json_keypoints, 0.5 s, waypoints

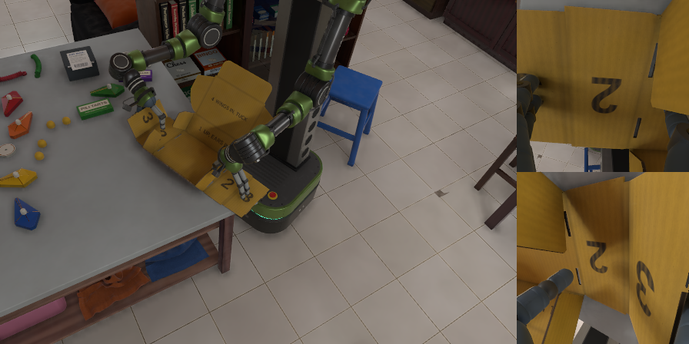R 541 -188 795, -1 38 -93, 1 -93 -38, 62, tips 0 -39 138, 12 40 139, -12 40 139. L 540 164 766, 1 1 -100, -1 -100 -1, 126, tips 0 75 146, 12 -74 146, -12 -75 146. Base. Camera 1216 702 1886, -54 -34 -77, -62 78 9
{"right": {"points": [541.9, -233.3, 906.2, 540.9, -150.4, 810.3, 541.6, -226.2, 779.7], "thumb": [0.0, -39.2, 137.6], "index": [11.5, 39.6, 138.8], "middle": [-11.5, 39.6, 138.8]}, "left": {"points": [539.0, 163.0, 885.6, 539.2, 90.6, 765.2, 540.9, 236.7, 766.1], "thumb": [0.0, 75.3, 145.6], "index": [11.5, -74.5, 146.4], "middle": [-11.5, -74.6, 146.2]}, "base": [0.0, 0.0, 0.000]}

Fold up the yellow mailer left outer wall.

{"right": {"points": [541.9, -138.6, 969.2, 541.1, -75.7, 859.8, 541.9, -152.5, 843.7], "thumb": [0.0, -39.2, 137.7], "index": [11.5, 36.6, 138.8], "middle": [-11.5, 36.4, 138.8]}, "left": {"points": [537.4, 159.2, 869.4, 536.6, 94.0, 747.5, 537.7, 231.1, 751.4], "thumb": [0.0, 67.3, 148.6], "index": [11.5, -63.8, 150.2], "middle": [-11.5, -62.0, 151.2]}}
